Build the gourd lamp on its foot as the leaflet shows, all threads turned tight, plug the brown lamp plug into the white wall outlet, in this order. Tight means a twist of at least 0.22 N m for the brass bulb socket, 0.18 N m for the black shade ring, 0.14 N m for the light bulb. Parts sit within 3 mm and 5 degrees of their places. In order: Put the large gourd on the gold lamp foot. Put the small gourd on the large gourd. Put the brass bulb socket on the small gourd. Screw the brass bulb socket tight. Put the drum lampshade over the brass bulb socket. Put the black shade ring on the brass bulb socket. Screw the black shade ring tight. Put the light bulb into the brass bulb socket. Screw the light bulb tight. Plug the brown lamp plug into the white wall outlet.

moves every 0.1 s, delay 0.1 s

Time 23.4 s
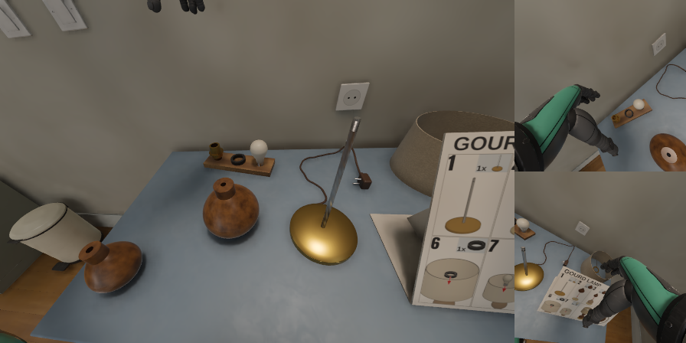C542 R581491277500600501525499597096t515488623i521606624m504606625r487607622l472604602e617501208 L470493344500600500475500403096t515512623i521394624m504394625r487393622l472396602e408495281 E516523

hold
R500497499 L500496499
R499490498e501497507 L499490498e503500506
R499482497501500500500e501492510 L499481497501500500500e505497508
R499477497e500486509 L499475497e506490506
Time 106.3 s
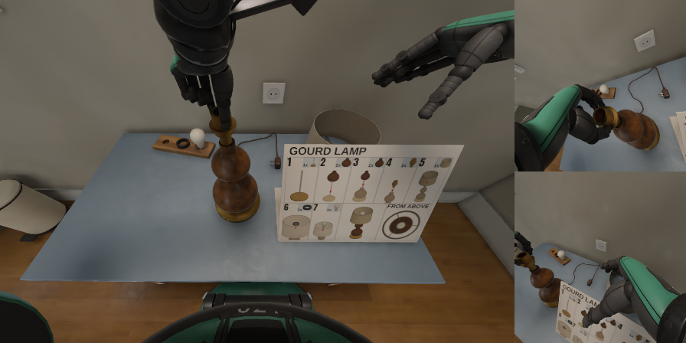C553 R560536319444582490483500599096t515488623i521606624m504606625r487607622l472604602e629524229 L482548319500600500540500408034t515478624i523428625m507429626r490460566l479461559e411488275 E500545

L500500500500542500500t501486497i499507499m499507498r500500497l501500497e461523487
L499500500500552499500t501485496i499508498m499507498r500500497l501500497
L499500500499554499500t501485497i499508499m500509498r500500497l501500497
L500500500499554500500r500500497l500500497e468533487
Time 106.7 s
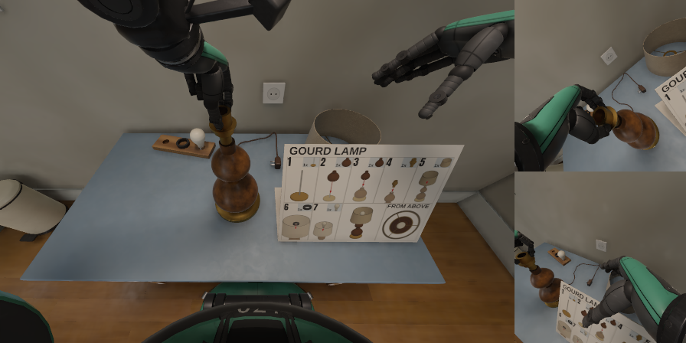C553 R560536319444582490483500599096t515488623i521606624m504606625r487607622l472604602e629524229 L483548319500600500482500402030t517475624i523429625m506431625r490460563l479461556e398495270 E500545

L501500500500554500500t499485497r500500497
L501500500500553499500t499486497m500508498r500500497l500500498
L500500500500553499500t499490498i500505499m500505499r500500497l500499498
L500500500499552499500t499493498i500503499m500504499e505509511
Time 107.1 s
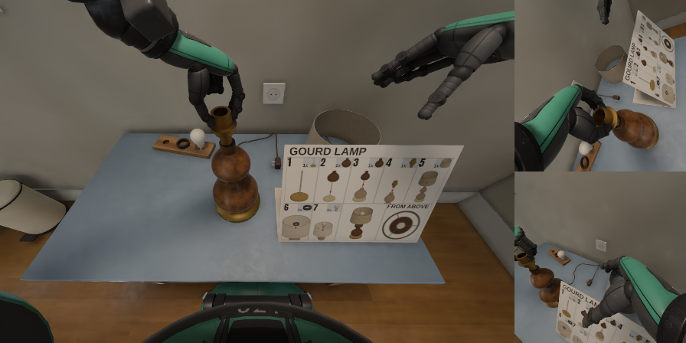C553 R561536319444582490483500599096t515488623i521606624m504606625r487607622l472604602e629524229 L483549319499600500419499441030t515476624i523430625m506431625r491460559l479461553e389507267 E500545

L501500500499552499500t499496499i500502499m500502499r499499498l500499499e513497515
L501500500500553499500t499497499r499498500l500499500e521489519
L501499500500554499500t499495499
L501499500500554500500t500490498i499504500m501504499
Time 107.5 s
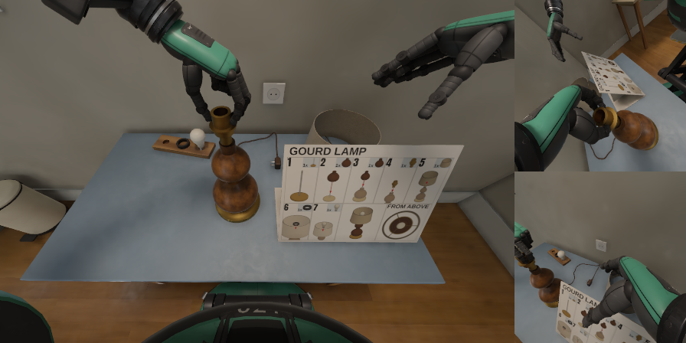C553 R560536319444582490483500599096t515488623i521606624m504606625r487607622l472604602e629524229 L483549319500600500401500512032t515477624i524430625m506431625r490459558l479459552e393507272 E500545

L501499500500553500500t500484496i499506499m500507498r500499499
L501499499500537500500m500507498l500499499
L501499499500517500500t499486497m500506498r500499498
Lt499488498i499505499m500505499
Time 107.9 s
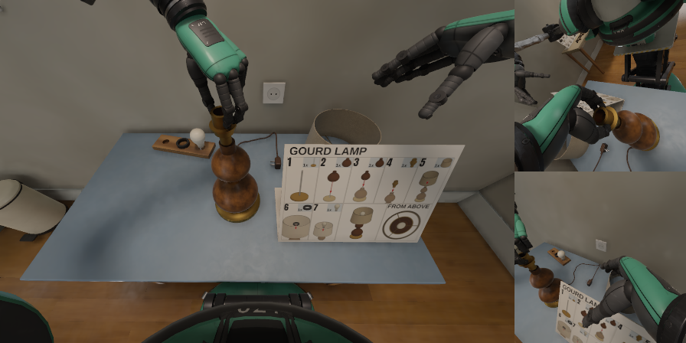C553 R560536319444582490483500599096t515488623i521606624m504606625r487607622l472604602e629524228 L483548319501600500426501567030t516476624i524430625m506431625r490458557l478459552e405508283 E500545

Lt499489498i499504499m500504499l500500499
Lt499491498i500503499m500503499
Lt500496499i500501499m500501499
L500500499500499501500t500500499i500499500m500500499l500500501
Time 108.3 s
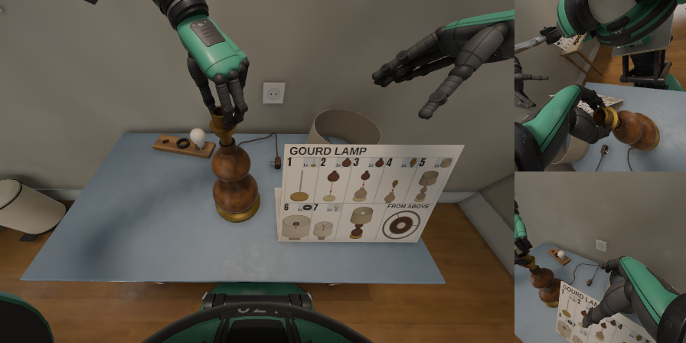C553 R560536319444582490483500599096t515488623i521606624m504606625r487607622l472604602e629524228 L483548319501600500427500568031t516477624i524430625m506431625r490457556l478458551e406508284 E500545

L500500499500497501500t500501500m500499500
L500499500500494500500t500501500i500498500m500498500
L500499500500479500500t500502500i500497500m500497500
L499500500500460500500t500504500i500495500m500495500r500500501
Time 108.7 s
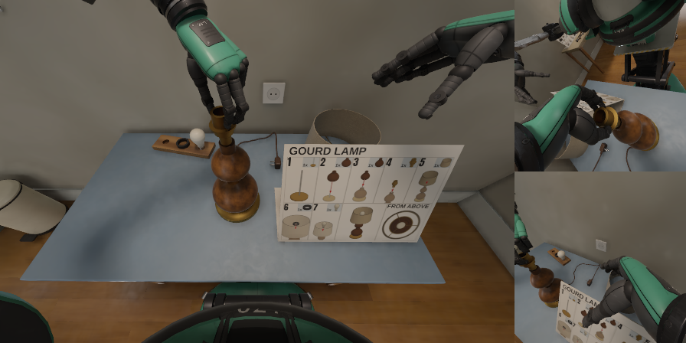C553 R560536319444582490483500599096t515488623i521606624m504606625r487607622l472604602e628524229 L483548319500600500422500563035t516479624i524429625m506430625r490457556l478458552e405508284 E500545

L498500499500449500500t500505500i500495500m500494500r500501502l500500502
L499500498501446500500t500503500r500502506l501502505e470491466
L500499499501446500500r500501504l501501503
L500499500501446500500t499500500l501502505
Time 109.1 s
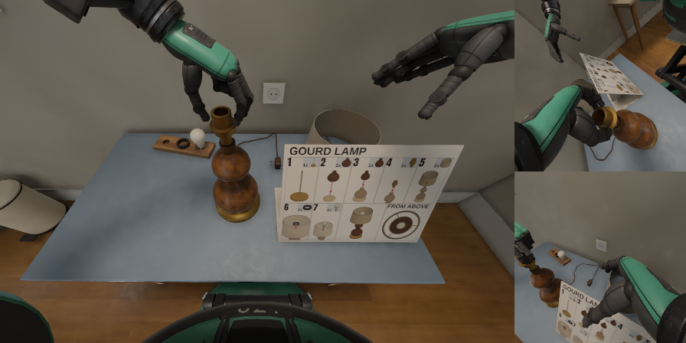C553 R560536319444582490483500598096t515488623i521606624m504606625r487607622l472604602e629525229 L483549319499600500400499496045t516484624i524423625m506423625r490459560l478460555e394505273 E500545

L500500500500447500500r500500502
L501499499501449500500
L501499499501451500500r500500502l500500502
L500499499501451500500r500500502
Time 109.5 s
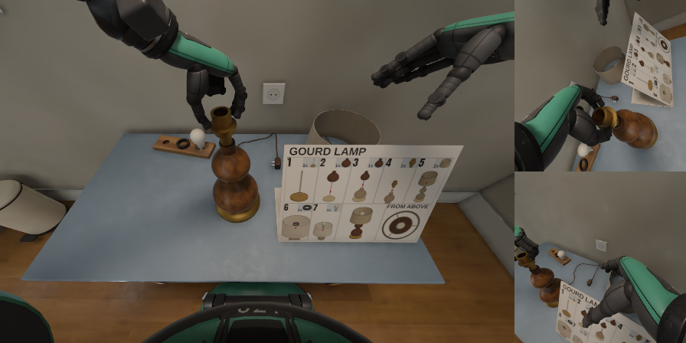C553 R560536319444582490483500598096t515488623i521606624m504606625r487607622l472604602e629524229 L483549319500600499429499430046t515484624i524423625m506423625r490459563l478461559e392495262 E500545

L499500500501449501500r500500502e529466496
L500500500501447501500e530481513
L501499501501450501500r500501501e528495527
L500499501501457500500r500501501e525502530
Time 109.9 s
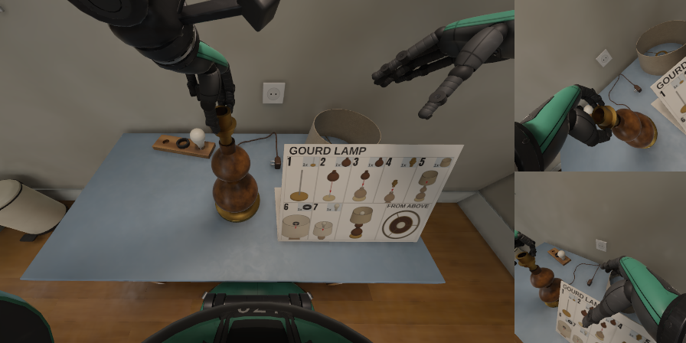C553 R560536319444582490483500599096t515488623i521606624m504606625r487607622l472604602e628524229 L483549318501600499493499400046t515484624i524423625m506423625r490459565l478461560e402482260 E500545

L500500500501462501500e523508531
L500500500501470501500e517518533
L501499500500483501500e509517523
L500499500
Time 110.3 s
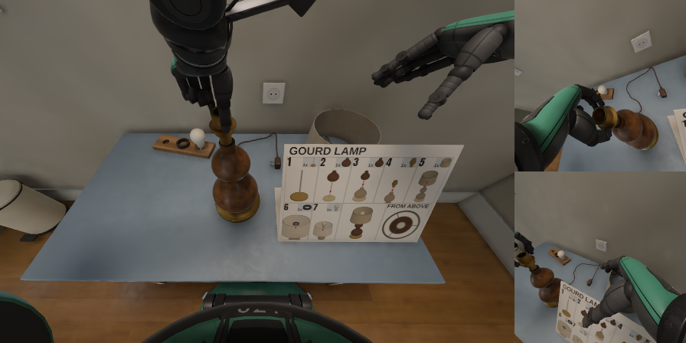C553 R560536319444582490483500599096t515488623i521606624m504606625r487607622l472604602e628525229 L483549319501600500541499409046t515484624i524423625m506423625r490460566l478461560e410486273 E500545

hold
hold
Lt500495500i500503500m500504500
L500500500500501500500i500504500
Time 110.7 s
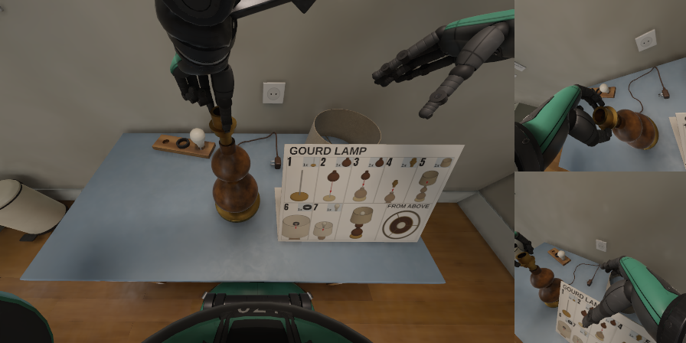C553 R560536319444582490483500599096t515488623i521606624m504606625r487607622l472604602e629524229 L483548318501600500543499410045t515484624i524423625m506423625r490460566l478461560e411488275 E500545

Lt500495500m500504500
L500500500500501500500t500496500i500504500m500504500
L500500500500502500500t500496500
L500500500500506500500t500501500i500499500m500499500
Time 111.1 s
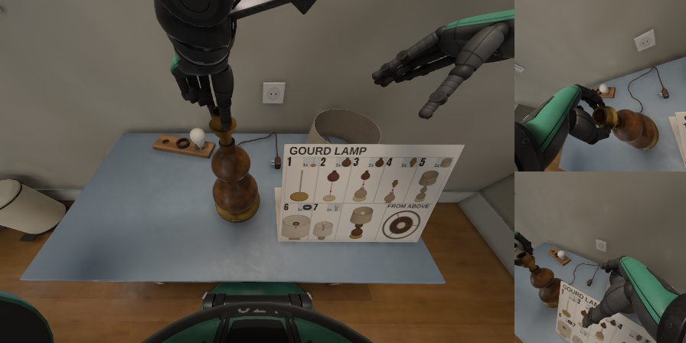C553 R560536319444582490483500599096t515488623i521606624m504606625r487607622l472604602e629524228 L483548318501600500541499409034t515478624i524428625m506428625r490460566l478461560e411488275 E500545

L500500500500523500500t500496499i500501500m500501499r500500499l501500499
L500500500500542500500t501489498i499504500m500504499r500500497l501500497e462522487
L499500499500552499500t501484496i499507499m500507498
L498500500499554499500m500507498r500500497l501500497
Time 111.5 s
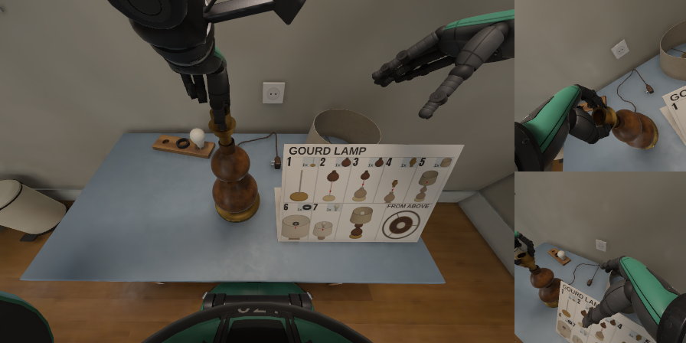C553 R560536319443582490483500599096t515488623i521606624m504606625r487607622l472604602e628524229 L483549319500600499502499400031t516475624i523429625m506429625r490460564l479461558e403492272 E500545

L499500500500555499500t499485496i499508498m500510497r500500497l501500497e468533486
L499499501500555499500m500510498
L499499501500553499500r500500497l500500498e487527499
L499499501500552499500r500499497l500500498
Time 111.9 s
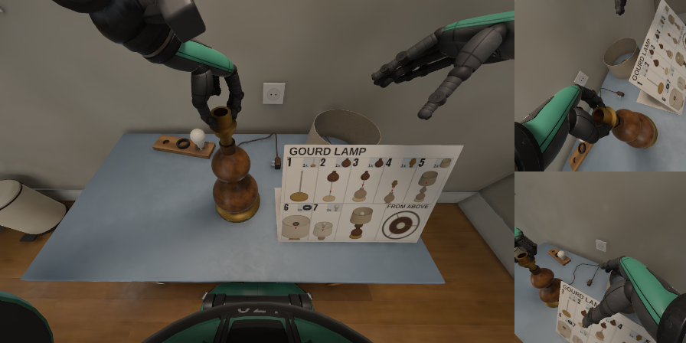C553 R560536319444582490483500599096t515488623i521606624m504606625r487607622l472604602e629524229 L483549319499600499431499428030t517475624i523430625m506429625r490460561l479461555e390505267 E500545

L500500501499552499500e504510511
L500500501499552499500t498486497i500506499m500508498r500499498l500499498e513495514
L500499501499553499500e521487518
L500499501500554499500t497487497i500505499r499499499
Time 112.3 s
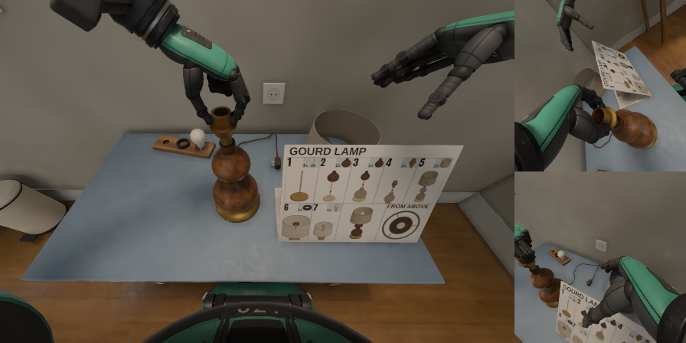C553 R560536319444582490483500599096t515488623i521606624m504606625r487607622l472604602e629524229 L482549319499600500400499493030t516475624i524430625m506430625r490459558l479460552e391509271 E500545

L501499501500555500500t497489497m500507498r499499499l500499499
L501499501499553500500t497490497i499503499m500506498
L501499500499537500500t497492498m500505498r500499499l500499499
L502499500499517500500r500498499
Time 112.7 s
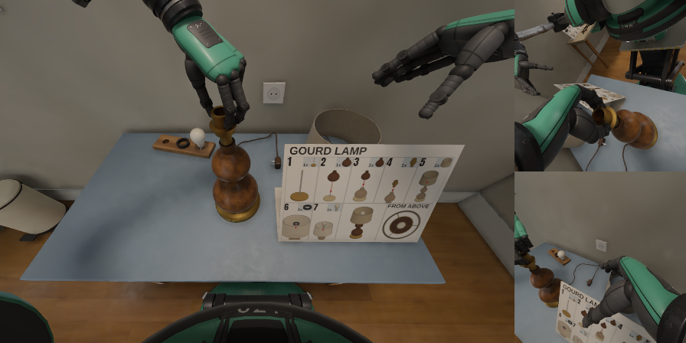C553 R560536319444582490483500599096t515488623i521606624m504606625r487607622l472604602e629524228 L482549319499600501422499562031t516476624i524430625m506429625r490458557l478459551e403508282 E500545

Lt497489497i500504499m500506498
Lt497485496i500506499m500508498
Lt498486497i500505499m500507498
Lt499495499i499502500m500503499
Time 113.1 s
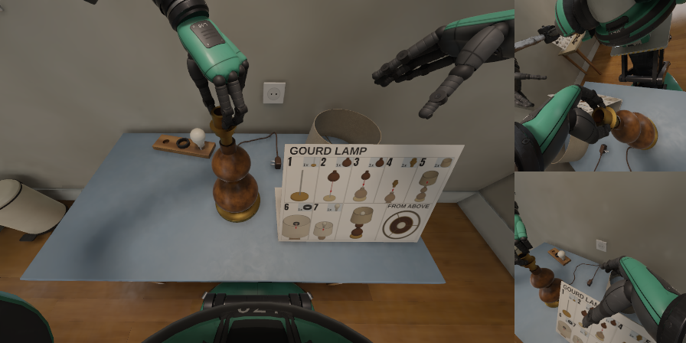C553 R560536319444582490483500599096t515488623i521606624m504606625r487607622l472604602e629524229 L483549319499600500427499568030t516476624i524431625m506430625r490457556l478458551e406508284 E500545

L501499500500499500500t500501500i499499500m500499500
L501499500500497500500t500501500i499498500
L501499500500494500500t500502500i500498500m500498500
L501499500500479500500t500502500i500497500m500498500
L501500500500460500500t500505500i500495500m500495500r500501501
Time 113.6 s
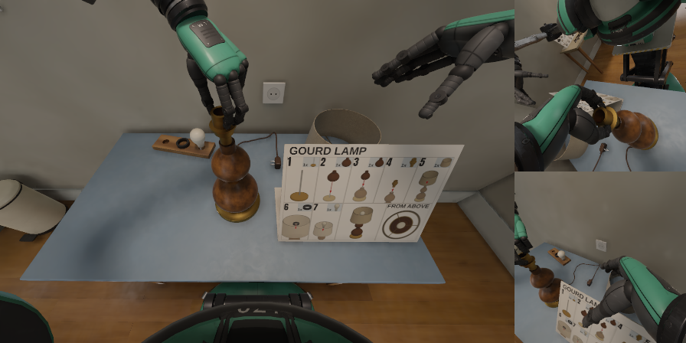C553 R560536319444582490483500598096t515488623i521606624m504606625r487607622l472604602e629524229 L483549319499600501424499565035t516478624i523429625m506428625r490457556l478458551e405508284 E500545

L500499499500449500500t499505500i500496500r500502504l500501501
L499499499500446500500l501502505
L500499499500445499500i500499500r500501507l500501504e477487467
L500500500500446499500r500501505l500501503
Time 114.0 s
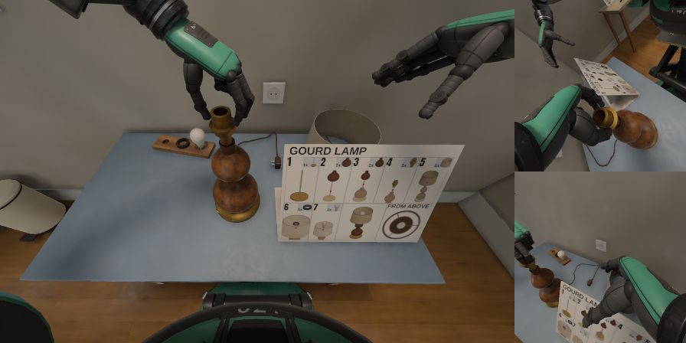C553 R560536319444582490483500598096t515488623i521606624m504606625r487607622l472604602e629524229 L483549319498600500400498506044t515483624i523424625m506423625r490459559l478460553e395504273 E500545

L501499500501448499500r500501505l501502503e493478474
L501499499501449500500r500500502l501501503
L500499499501450500500r500500502
L500499500501450500500
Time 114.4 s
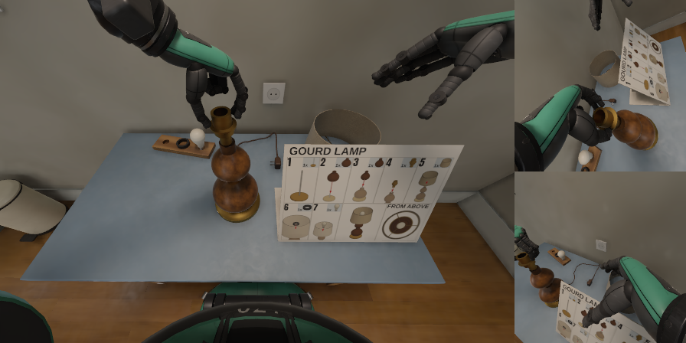C553 R560536319444582490483500598096t515488623i521606624m504606625r487607622l472604602e629524229 L483549319500600499423499437045t515484624i523424625m506423625r490460565l479462557e391496262 E500545

L500499500501450501500l500500501e531462495
L500500500501448501500l500500501e532477511
L500500500501450501500l500500501e529492525
L500499501501458501500e525501529
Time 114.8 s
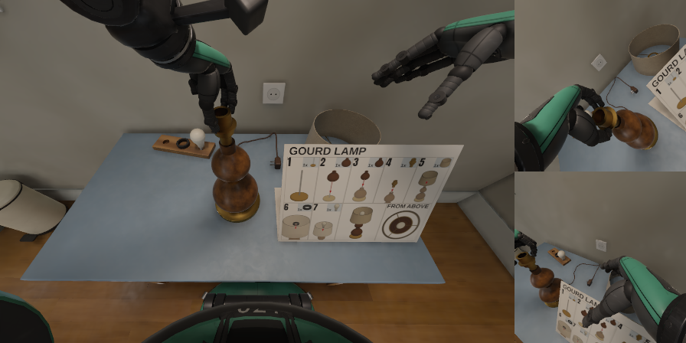C553 R560536319444582490483500598096t515488623i521606624m504606625r487607622l472604602e628524229 L483549319501600499483499401045t515484624i523424625m506423625r490460566l479461559e402482261 E500545

L500499500501465501500e522506528
L501500499501470501500e516522535
L501500499500480500500e508524529
hold
